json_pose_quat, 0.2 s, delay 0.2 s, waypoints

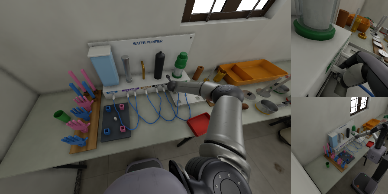R 606 -362 26, 49 1 -87, 0 -100 -1, 0, tips 9 36 101, 15 39 103, 6 39 51, -8 37 47. Base. Head -11 53. Camera 127 -17 623, 59 -11 -80, -19 -98 0
{"arm": {"position": [0.606, -0.362, 0.026], "rotation": [0.003, -0.968, 0.000, -0.253], "gripper": 0.000, "thumb": [0.009, 0.036, 0.101], "index": [0.015, 0.039, 0.103], "middle": [0.006, 0.039, 0.051], "ring": [-0.008, 0.037, 0.047]}, "base": [0.000, 0.000, 0.000], "head": [-0.193, 0.924]}

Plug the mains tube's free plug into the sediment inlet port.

{"arm": {"position": [0.605, -0.361, 0.029], "rotation": [0.005, -0.967, -0.002, -0.255], "gripper": 0.009, "thumb": [0.013, 0.015, 0.104], "index": [0.013, 0.061, 0.105], "middle": [0.006, 0.036, 0.059], "ring": [-0.008, 0.034, 0.053]}, "base": [0.000, 0.000, 0.001], "head": [-0.196, 0.924]}
